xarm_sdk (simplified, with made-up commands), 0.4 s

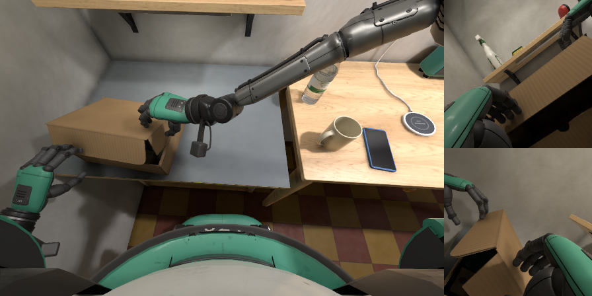R 386 175 162, 10 49 -87, 23 84 49, 42, tips 15 18 125, 21 75 126, 4 75 125, -12 76 122, -28 78 109. L 296 384 125, 75 -13 -64, -63 11 -76, 58, tips 15 -10 124, 21 -83 125, 4 -84 125, -12 -84 121, -27 -86 110. Base. Head 0 55. Camera 127 0 545, 46 0 -89, 0 -100 0
right.set_servo_cartesian([386.0, 174.8, 161.6, 150.3, -1.8, 165.3])
right.set_gripper_position(373)
right.move_thumb(15.0, 18.2, 124.6)
right.move_index(21.1, 75.4, 125.6)
right.move_middle(3.8, 75.2, 125.4)
right.move_ring(-12.2, 75.8, 121.9)
right.move_little(-27.7, 77.7, 108.9)
left.set_servo_cartesian([296.5, 384.3, 124.9, -130.1, 0.3, -99.8])
left.set_gripper_position(513)
left.move_thumb(15.0, -10.4, 124.4)
left.move_index(20.9, -83.1, 125.0)
left.move_middle(3.5, -83.6, 125.3)
left.move_ring(-12.5, -84.1, 121.2)
left.move_little(-27.4, -86.2, 109.5)
base.move(0.0, 0.0, 0.0)
head.move(0.1, 55.0)

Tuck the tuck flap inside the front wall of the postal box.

right.set_servo_cartesian([386.0, 174.7, 161.6, 150.4, -1.8, 165.4])
right.set_gripper_position(372)
right.move_thumb(15.1, 18.8, 124.9)
right.move_index(21.1, 74.9, 125.5)
right.move_middle(3.8, 75.0, 125.4)
right.move_ring(-12.1, 75.9, 121.9)
right.move_little(-27.7, 77.8, 108.9)
left.set_servo_cartesian([303.7, 383.6, 116.1, -130.3, 0.3, -99.7])
left.set_gripper_position(516)
left.move_thumb(15.1, -10.3, 124.4)
left.move_middle(3.4, -82.9, 125.4)
left.move_ring(-12.4, -84.3, 121.2)
left.move_little(-27.4, -86.1, 109.5)
